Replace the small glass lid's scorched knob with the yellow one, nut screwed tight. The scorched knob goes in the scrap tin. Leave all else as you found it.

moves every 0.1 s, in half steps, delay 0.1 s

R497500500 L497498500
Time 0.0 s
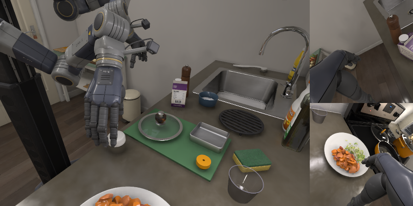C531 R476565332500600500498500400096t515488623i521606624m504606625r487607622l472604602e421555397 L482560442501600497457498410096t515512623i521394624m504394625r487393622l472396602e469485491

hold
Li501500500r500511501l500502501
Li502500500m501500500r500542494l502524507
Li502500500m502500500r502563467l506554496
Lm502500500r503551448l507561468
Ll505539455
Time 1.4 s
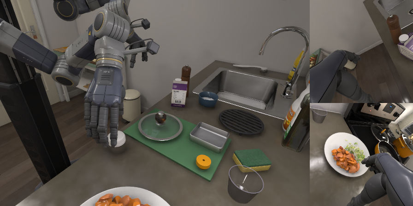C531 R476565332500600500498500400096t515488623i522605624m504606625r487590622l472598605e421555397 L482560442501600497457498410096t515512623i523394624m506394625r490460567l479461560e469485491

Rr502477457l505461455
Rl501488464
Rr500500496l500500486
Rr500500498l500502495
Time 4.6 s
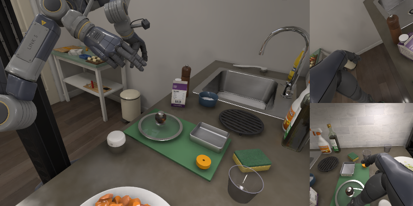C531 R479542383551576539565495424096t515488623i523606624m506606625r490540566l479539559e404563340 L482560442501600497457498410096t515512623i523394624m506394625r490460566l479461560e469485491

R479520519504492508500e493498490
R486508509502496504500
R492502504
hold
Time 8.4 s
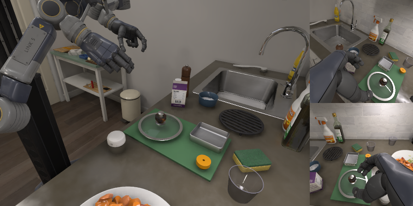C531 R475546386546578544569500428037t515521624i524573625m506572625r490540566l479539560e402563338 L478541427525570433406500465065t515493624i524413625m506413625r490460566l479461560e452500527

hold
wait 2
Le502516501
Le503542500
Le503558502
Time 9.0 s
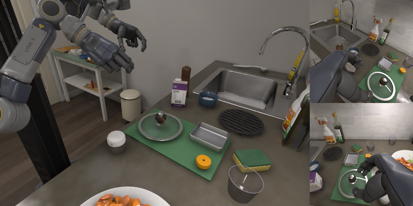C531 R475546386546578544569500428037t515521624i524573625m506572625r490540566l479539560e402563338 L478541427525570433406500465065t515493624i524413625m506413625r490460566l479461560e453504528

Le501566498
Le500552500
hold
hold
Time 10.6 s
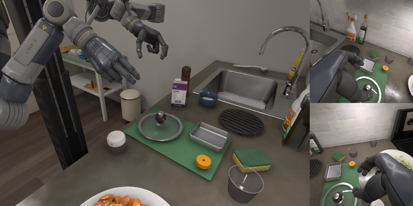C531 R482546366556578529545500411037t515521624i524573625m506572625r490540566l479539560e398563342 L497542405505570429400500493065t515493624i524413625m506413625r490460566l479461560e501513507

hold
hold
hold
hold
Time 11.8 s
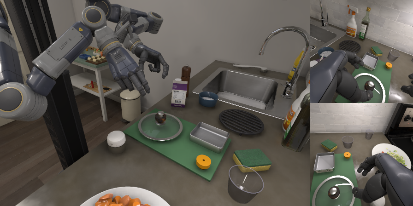C531 R492563375535592515536502407037t515521624i524573625m506572625r490540566l479539560e418556348 L499566404509567426401503490065t515493624i524413625m506413625r490460566l479461560e494533512

R544564535489512532500 L508598499495498494500e433592523
R544564535490514530500 L507598500494496495500e425588517
R543562532489512529500 L507592500495496496500e430572511
R540556530490510527500 L508584499498498496500e438560504
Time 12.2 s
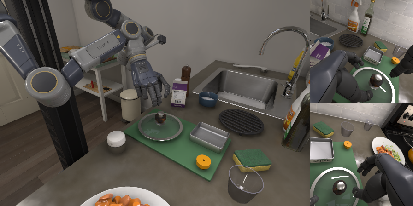C531 R502577383513599505526502403037t515521624i524573625m506572625r490540566l479539560e432549361 L502588404513563424401505487065t515493624i524413625m506413625r490460566l479461560e478551516

R527542520493508520500 L506562499498498496500e447546501
R514526511496506512500 L503538500e467528501
R505510504 L500516500
hold
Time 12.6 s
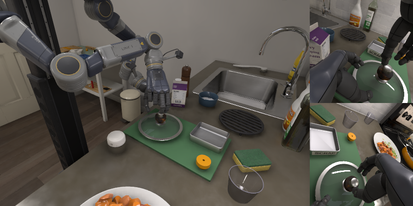C531 R507585387500600500521500402037t515521624i524573625m506572625r490540566l479539560e437545369 L504599404515562423401507486065t515493624i524413625m506413625r490460566l479461560e471558516

hold
R497500498
hold
hold
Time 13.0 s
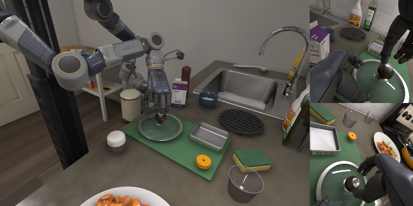C531 R507586387500600500520500402037t515521624i524573625m506572625r490540566l479539560e437545370 L504600404515562423401507486065t515493624i524413625m506413625r490460566l479461560e471558516

R496498499
L497496498
hold
hold
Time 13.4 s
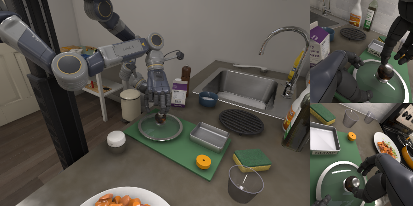C531 R507586386500600500520500402037t515521624i524573625m506572625r490540566l479539560e437545370 L504599404515562423401507486065t515493624i524413625m506413625r490460566l479461560e471558516

hold
R496506499500512500500t500503500i500499500m500499500 L497504500
R496514499500524500500t501514498i499494499m500494499r500500498l500500498 L497508500
R496516499498528499500t500505500i500498500m500498500r500500499l500500499 L494510501500502500500
R496516499498528499500t501514497i500493499m500493498r500500498l500500498 L494510501
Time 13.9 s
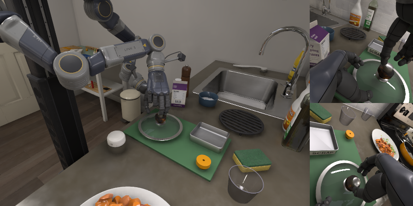C531 R507587386500600500512500401031t515525624i523571625m506571625r490540566l478539560e438545372 L504600404515562423401507486065t515493624i524413625m506413625r490460566l479461560e471558516

R496514499500526500500t499493501i501501501m500502501r500500501l501500501 L497510500
R496512499500524500500 L498510499
R495512496500518500500t499489502 L497512500
R497508498501512498500t500495501i500501500 L496512502
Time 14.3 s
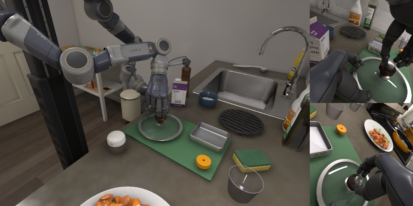C531 R507591386500600500492500400028t515527624i524569625m506569625r490540566l479539559e440544378 L504603404515562423401507487065t515493624i524413625m506413625r490460566l479461560e470559516

Rt500499500 L495514504500500500500
L496514505t498500500
L498514503
Lt496501500m497502501
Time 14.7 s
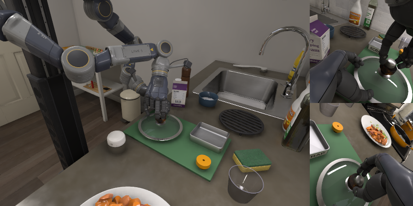C531 R506592386500600500486500401033t515523624i524570625m506571625r490540566l479539560e440544379 L503604405515561422401508487064t518492624i524413625m509412625r490460566l479461560e469559516

Lt495502500
Lt494502500m496503501
Lt493502500
Lm495503500
Rt500505500i500495500m500495500 Lt492502499
Lt491502499m495503500
R500500500499500502500t500505500i500495500m500495500 Lm494503500
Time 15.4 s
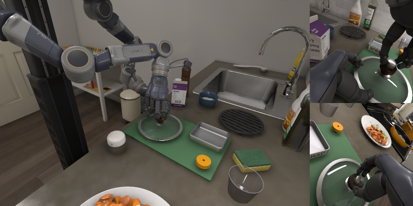C531 R507592386500600500487500401028t515525624i524568626m506568626r490540566l479539560e440543379 L503604405515560422401508487064t518492625i524413625m508412625r490460566l479461560e469559516

Rt500505500i500494500m500495500 Lt491502499
R498498499500498500500t500499500i500495500m500495500 Lt491502499m494504500
Ri500494500m500497500 Lt491502499
R498500499500498500500t501507498i499497499m500497498
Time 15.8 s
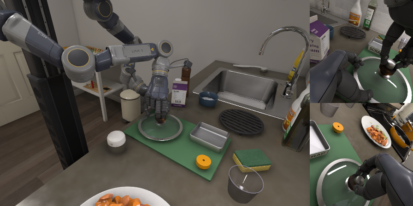C531 R507592386500600500487500401022t515526625i524562626m506563626r490540566l479539560e440543379 L503604404515560422401509487065t516493624i524413625m507412625r490460566l479461560e469559516

Rt502519495i499495498m500494497r500500497l500500498 Lt491502499
R499500502500498500500t503528491i498491496m500490495 Lt491502500
Rt502527491i498489496m500489495r500500497l501500497 Lt490502500m495505501
R498498499500488500500i498488496m499488495r500500497l501501497
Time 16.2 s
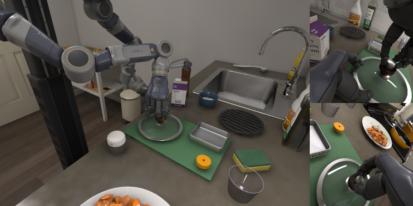C531 R507592386500600500489500401018t515530624i524561625m506563625r490540563l479539557e440543379 L503603404515560422401509488065t516492625i524413625m506413625r490460566l479461560e469559516

R498498499500468500500r500500497
R498498499500454500500r500500497l500500498 Lt494502499i500501500m497503500
R498498499500450500500r500500497l500500498 Lt498495499i500504500m499504499r500500499l500500499
R498498499500450500500e477516451 Lt499488499i499507500m500507499r500500497l501500497
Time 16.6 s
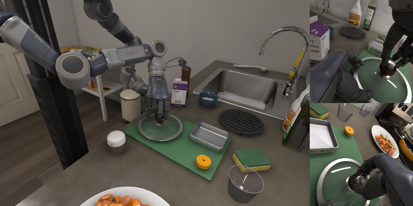C531 R507592386500600499514499401017t516530624i524560625m505562625r490540560l479540555e437547374 L503603404515560422401509487064t516492625i524414625m506413626r490460566l479461560e469559516

R498498499500450500500r500501497l500501498 Lt499486499m499508499
R497498498500462500500 Lt498491500i500502500m498507500r500500497l501499497
R497498498501482498500 Lt497498500i500498500m497504500r500500497l501500497
Rt500525491r500501499l500501499 Lt496502500i500497500m497503500
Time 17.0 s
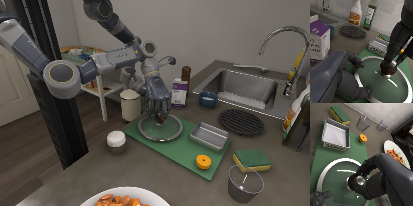C531 R507592387500600499544499410017t516530624i524561625m505562625r490541557l479541552e432551364 L503604405515561422401508488053t519484624i523419625m509414625r490460562l479461556e469559517

Lt496503500i500497500m497502500r500500497l500499498
Lt496504500i500497500r499499498
R498498499502494501500t499522492i498490496m501489495r499501499 Lt496505500m497501500r499499500l499499501
R498498499502482501500t499520493i498491497m501490496l500500499 Lt496506500r500499502l500500502
R498498499500466500500t499519493i498492497m500491496r499501499
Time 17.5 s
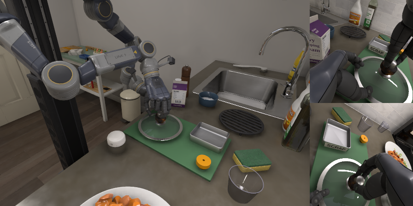C531 R507592387500600500547500412017t515530624i524560625m506563625r490542556l478542551e431551363 L503604405515561422401508488056t519486624i523415625m509414625r490459560l478460554e469559517

R498498499500448500500t499518494i498493498m499492497 Lr500500502l501501502
R498498499500428500500e461508442 Li500499500m497500501
R498498499500412500500t499517495r500501500 L497512500r500500502
R498498499500404500500i499493498 Lt496503500r500500501l500500501
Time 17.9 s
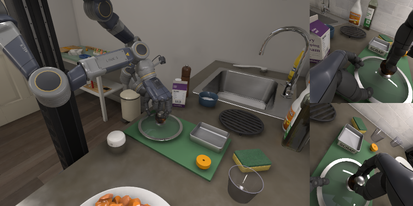C531 R507592387499600499581500441018t515529624i523561625m506563625r489543556l478542551e423553352 L503604405515561422401508488059t519488624i523415625m509414625r490459563l479461557e469559516

R498500499503402500500e452496440 Lr500500501
R498500499503404500500 Ll500500501
R498498499500408500500i499494498m500493497
R498498499500412500500t499516495
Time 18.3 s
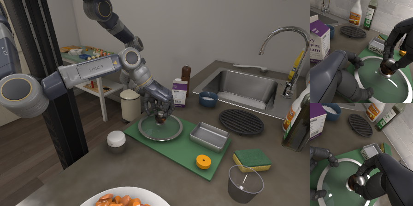C531 R507592387499600499600501500018t515529624i524561625m506563625r490543556l478542551e416552343 L503604405515561422401508487060t519489624i523414625m509413625r490459564l479461557e469559517

R498500499503414500500 Lt496503500
R500498500503414500500
R500498500502412501500
R500498500502412501500
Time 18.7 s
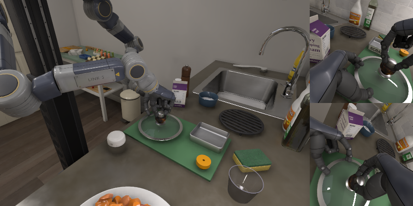C531 R506592387500600499574501567018t515529624i524561625m506563625r490543556l478542551e419546340 L503604405515561422401508487061t519489624i523414625m509413625r490459564l479461558e469559517

R500498500502408501500
R502500501502404501500
R502498501503416500500
R500498503503434500500
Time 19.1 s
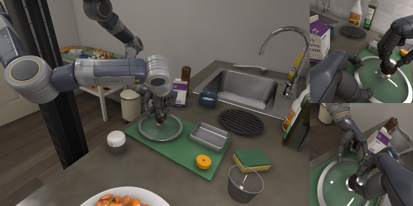C531 R506592386500600499515501599018t515529624i524561625m506563625r490543556l478542551e432538350 L503604405515561422401508487061t519490624i523414625m509413625r490459564l479461558e469559516

R500498503500460500500
hold
R498498503
hold
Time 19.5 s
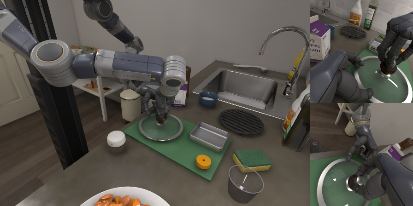C531 R506592387500600499492501600018t515529624i524561625m506563625r490543556l478542551e437535355 L503604405516561422401509487061t519490624i523414625m509413625r490459564l479461558e469559516

Rt499514496i499495498m500494498
Rt500506499i500498499m500497499
Rt500499500i500501500m500501500
Rt500498500i500502500m500502500
R499498502500502500500t500498499i500504500m500504500
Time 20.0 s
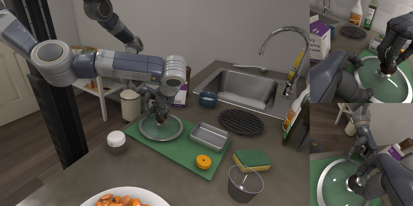C531 R506592387500600499492501600022t515526625i524562625m506564625r490543556l478542551e437535355 L503604405516561422401509487061t519490624i523414625m509413625r490459564l479461558e469559517

R497498500500510500500t500497499i500505500m500504500e493500485
R498500499500522500500t500496500i500507500m500505500r500498503l500499503
R498500499500542500500i500506500r500499503
R497502498500560500500t500499500r500498506l501498506
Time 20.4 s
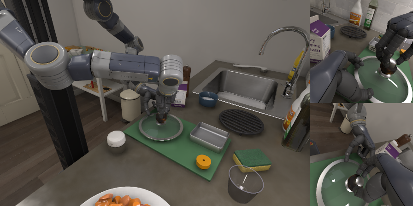C531 R507592387500600499504501600031t515523624i524568625m506569625r490542557l478541552e435535352 L503604405515561422401508487061t519490624i523414625m509413625r490459564l479461558e469559516

R497500498500578500500t500501500r500500504l501499503
R498500499500592500500m501501500r500500503
R499498502501596498500r500500502l500500502e434558479
R498498503501596498500r500500502e445576514
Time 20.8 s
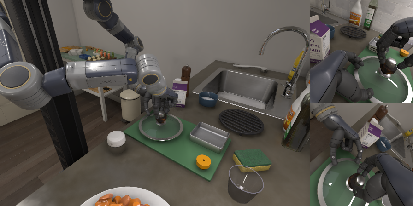C531 R506592387499600499567501574033t515523624i524570625m506571625r490541562l478539556e419548341 L503604405515561422401509487061t519490624i523414625m509413625r490459564l479461558e469559517

R499498502501598498500r500500502
R500498500500598500500r500500502l501500502e480542527
R501498498500598500500
R503500500499602502500r500499501
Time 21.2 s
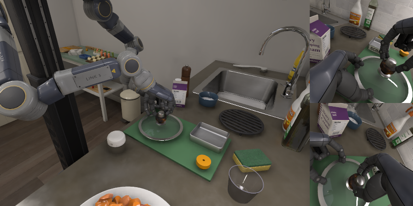C531 R506591387500600501599500510033t515523624i524570625m507571625r490541565l479539559e413559347 L503604405515561422401509487061t519490624i523414625m509413625r490459564l479461558e469559516

R502502501497604500500r500499501
R500502500497606500500
R500500497499608502500e560482564
R501500498499608502500
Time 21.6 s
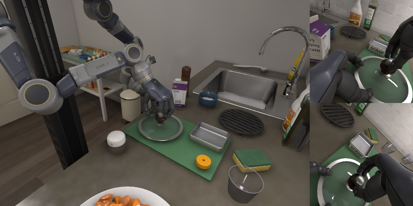C531 R507592387500600501577500437033t515523624i524570625m507571625r490540566l479539559e422559360 L503604405515561422401508487061t519490624i523414625m509413625r490459564l479461558e469559516

R500500500497606500500
R498500499499606502500
R498500499499598502500
R497500500499578502500
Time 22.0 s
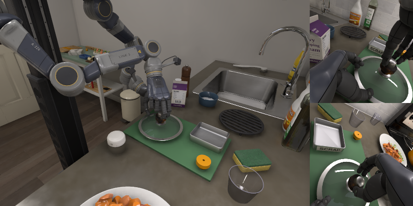C531 R508592386501600500519500402033t515523624i524570625m507571625r490540566l479539559e432553373 L503604405515561422401508487062t519490624i523414625m509413625r490459564l479461558e469559516

R497498500499554502500
R497498500500526500500
R498500499500508500500
R497500498
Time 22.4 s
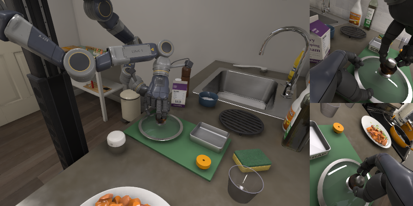C531 R507592386500600500486500401033t515523624i524570625m507571625r490540566l479539559e439546384 L503604405515561422401508487062t519490624i523414625m509413625r490459564l479461558e469559516

hold
Rt500505500i500496500m500495500
R497500498500498500500
Ri500496500m500495500
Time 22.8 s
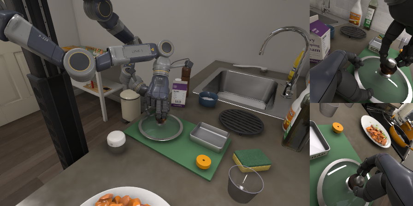C531 R507592386500600500486500401026t515526624i524568625m507567625r490540566l479539559e439546383 L503604405515561422401508487062t519490624i523414625m509413625r490459564l479461558e469559516

R497500498501498498500t500504500i500496500m500495500
Rt500499500i500496500m500495500
R498500499500498500500i500496500m499500500
Ri500496500m500501500e504494495
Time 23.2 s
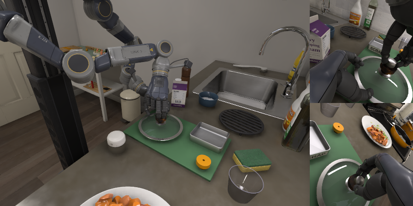C531 R507592386500600500487500401022t515526624i524563625m507564626r490540566l479539559e439547383 L503604405515561422401508487062t519490624i523414625m509413625r490459564l479461558e469559516

Ri500496500
R498498499500494500500t500502500i499500500m500498500
R497498500500484500500t501508499i499498499m500496499r500500499l500500499
R497500500500470500500r500500497l500500497
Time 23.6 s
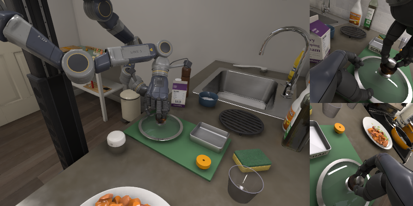C531 R507592386500600500493500400021t515527624i524562625m506564626r490540566l479539559e438547381 L503604405515561422401508487062t519490624i523414625m509413625r490459564l479461558e469559516

R497500500500450500500t500507498i499496499m500496498l501500497
R498500499500430500500t499508498i499495499m500495498r500500497
R498500499500412500500t499509497i499494498r500500497l501501498
R497498500502400501500l500500498e442536420
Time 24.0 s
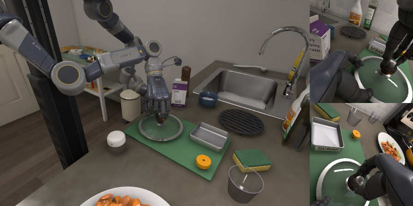C531 R507592386500600500533500406020t516528624i523562625m507563625r490540562l479539556e433553373 L503604405515561422401508487062t519490624i523414625m509413625r490459564l479461558e469559516

R494498501502396501500t499511497r500500497l500500498
R494500501500394500500t499512497m499495498l500500498
R496500499501394498500t499513497i499493498m499493498r500501497l500501498e441514434
R496498499503394500500t500513496m499493497l500501498
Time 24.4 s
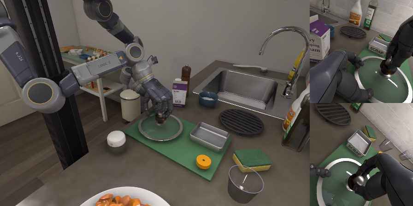C531 R507592387500600499590500457019t515529624i524562625m506563625r490540559l479540554e420560358 L503604405515561422401508487062t518491624i523414625m509413625r490459564l479461558e469559516

R497498500502398501500r500501498l500501498
R498500499500400500500r500501498
R498498499501402498500
R498498499503404500500
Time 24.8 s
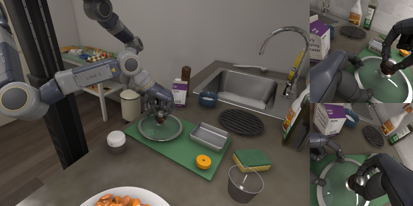C531 R506592387500600499592500540018t515529624i524562625m505563625r490542556l478541551e413557345 L503604405515561422401508487062t518491624i523414625m509414625r490459564l479461558e469559516

R500498497502404501500t499513497r499502499l500501499
R500498497502402501500
R500500497502402501500
R501500498500402500500
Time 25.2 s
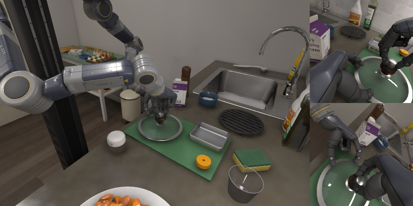C531 R506592386500600500542500591018t515529624i524562625m505563625r489543556l478542550e423548346 L503604405515561422401508487062t518491624i523414625m509414625r490459564l479461558e469559516

R500498500500412500500
R500498500502430501500
R499498502500458503500
R499498502499484502500
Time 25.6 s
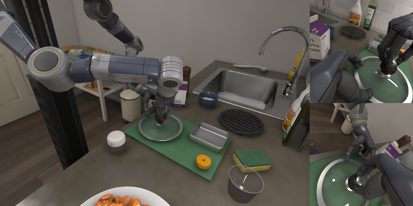C531 R506592386500600500492500600018t515529624i524562625m505563625r489543556l478542550e437537356 L503604405515561422401508487062t519491624i523414625m509414625r490459564l479461558e469559516

R499498502500496500500
hold
hold
hold
hold
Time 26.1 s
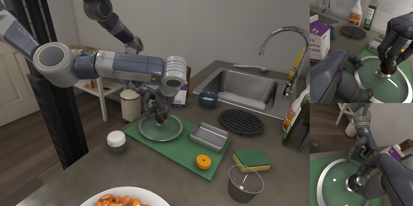C531 R506592386500600500490500600018t515529624i524561625m505563625r489543556l478542550e437536357 L503604405515561422401508487062t519491624i523414625m509413625r490459564l479461558e469559516

hold
R499498502
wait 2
Rt499509498i499496499m500496499
Rt500502500i500499500m500499500
R498498499500502500500t500499500i500501500m500501500
R498498499500504500500t500498500i500502500m500502500
R497500500500512500500t500497500i500504500m500504500
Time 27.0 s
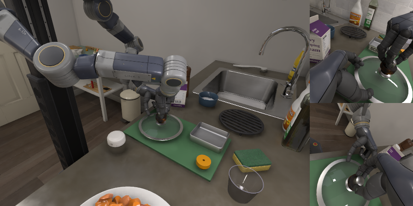C531 R506591387500600500492500600022t515527625i524563625m505564625r489543556l478542550e437537357 L503604405515561422401508487062t519490624i523414625m509413625r490459564l479461558e469559516

R497500500500526500500t500495500i500506500m500505500r500499501l500500501e477518471
R497500498500544500500i500506500r500498504l501498504
R497500498500562500500t500498500m501503500r500499503l501497504
R498500499500582500500i500502500r500498506l501499503
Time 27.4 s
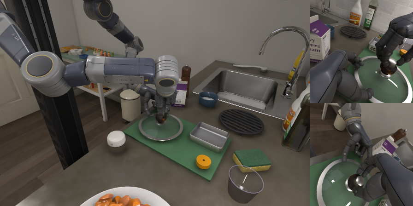C531 R506592387500600500523500597032t515522625i524569625m506569625r490542559l478540554e429543349 L503604405515561422401508487062t519490624i523414625m509413625r490459564l479461558e469559517

R497500500500594500500t500501500r500499504l501498503
R499498502501598498500r500500504l501498503e435558487
R500498503501596498500r500501503l501499503
R500498503500596500500r500500502
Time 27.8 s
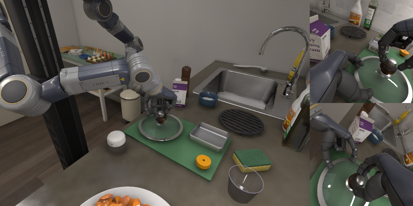C531 R506592386500600500576500565032t515523625i524570625m506570625r490541563l479538557e417553345 L503604405515561422401508487062t519490624i523414625m509413625r490459564l479461558e469559517

R499498502500596500500r500500502
R500500500500600500500l500500501
R500500500500604500500r500499501
R502500501500606500500l500501501
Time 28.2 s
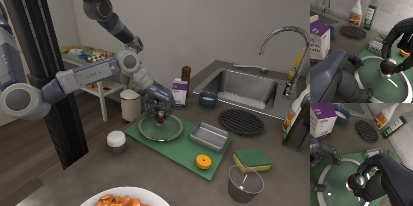C531 R506591387500600500600500498032t515523625i524570625m506570625r490541565l479538559e413560349 L503604405515561422401508487062t519490624i523414625m509413625r490459564l479461558e469559516

R501500498499606502500
R501502498499606502500e564478562
R501500498499608502500
R501498498499608502500
